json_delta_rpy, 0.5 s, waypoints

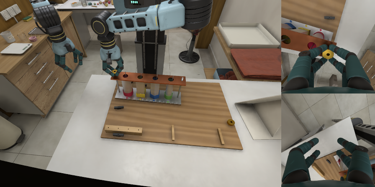R 336 -329 194, -1 0 -100, -91 41 1, 45, tips 19 -31 131, 19 31 131, -19 30 131, -19 -30 131. L 333 -124 173, 1 1 -100, 27 -96 0, 2, tips 19 9 130, 19 -9 130, -19 -9 130, -19 9 130. Base. Camera 816 97 608, -63 -14 -76, -16 99 -4

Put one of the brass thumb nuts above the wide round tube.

{"right": {"position": {"x": 0.0, "y": 0.1, "z": 0.0}, "grip": 0.40, "thumb": {"thumb_x": 0.0, "thumb_y": -0.6, "thumb_z": 0.0}, "index": {"index_x": 0.0, "index_y": -0.3, "index_z": 0.0}, "middle": {"middle_x": 0.0, "middle_y": 0.9, "middle_z": 0.0}, "ring": {"ring_x": 0.0, "ring_y": -0.4, "ring_z": 0.0}}, "left": {"position": {"x": 0.2, "y": -0.2, "z": -2.1}, "rotation": {"roll": -0.1, "pitch": 0.0, "yaw": 0.0}, "grip": 0.16, "thumb": {"thumb_x": 0.2, "thumb_y": 10.4, "thumb_z": 0.1}, "index": {"index_x": 0.0, "index_y": -10.1, "index_z": -0.1}, "middle": {"middle_x": 0.0, "middle_y": -10.0, "middle_z": 0.1}, "ring": {"ring_x": 0.0, "ring_y": 9.5, "ring_z": 0.3}}, "base": {"forward": -0.1, "left": 0.1, "turn_left": 0.0}}
